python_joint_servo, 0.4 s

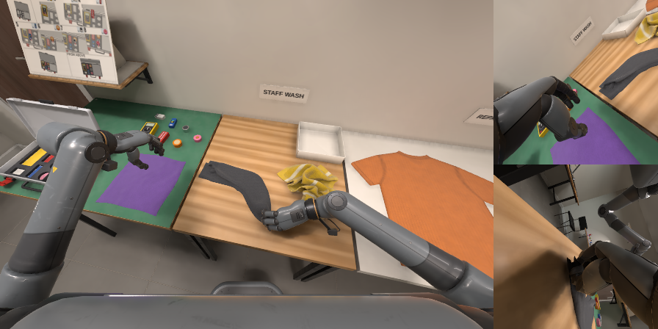R joints -4 56 -32 124 100 -48 -114, 365 -83 816, 41 50 -76, -52 81 25, 0, tips 18 48 118, 25 65 124, 6 64 125, -14 59 121. L joints -4 40 7 129 52 -77 -7, 499 306 975, 9 -4 -99, -87 47 -10, 44, tips 16 -17 123, 26 -77 125, 6 -77 124, -15 -77 121. Torso joints 689. Base. Head 0 53. Camera 124 0 1436, 61 0 -80, 0 -100 0
right.servo_j([-0.063, 0.975, -0.564, 2.157, 1.751, -0.832, -1.987])
right.gripper.move(0.000)
right.move_thumb(0.018, 0.048, 0.118)
right.move_index(0.025, 0.065, 0.124)
right.move_middle(0.006, 0.064, 0.125)
right.move_ring(-0.014, 0.059, 0.121)
left.servo_j([-0.066, 0.696, 0.123, 2.249, 0.913, -1.344, -0.118])
left.gripper.move(0.044)
left.move_thumb(0.016, -0.017, 0.123)
left.move_index(0.026, -0.077, 0.125)
left.move_middle(0.006, -0.077, 0.124)
left.move_ring(-0.015, -0.077, 0.121)
torso.move(0.689)
base.move(0.000, 0.000, 0.000)
head.move(0.000, 0.920)

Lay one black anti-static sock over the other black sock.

right.servo_j([0.128, 1.007, -0.643, 2.185, 1.641, -0.939, -1.534])
right.move_thumb(0.018, 0.050, 0.118)
right.move_index(0.024, 0.055, 0.122)
right.move_middle(0.006, 0.057, 0.123)
left.move_index(0.027, -0.077, 0.124)
left.move_ring(-0.016, -0.077, 0.121)
base.move(0.000, 0.000, 0.001)
